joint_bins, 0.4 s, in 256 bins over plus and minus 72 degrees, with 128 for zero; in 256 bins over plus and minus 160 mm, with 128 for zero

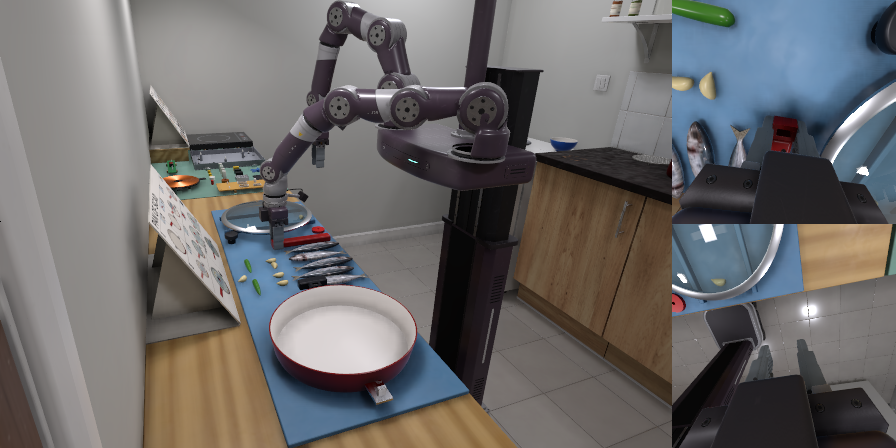R joints 60 20 40 105 0 16 -60, 218 -463 171, 0 1 -100, -1 -100 -1, 35. L joints -41 93 -13 60 0 40 40, 455 -155 24, 0 0 -100, -1 -100 0, 29. Torso joints 875. Base. Camera 730 982 577, -35 -85 -39, -93 37 2

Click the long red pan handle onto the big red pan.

128 128 128 128 128 128 128 94 134 105 133 157 128 117 114 40 128 128 128 128
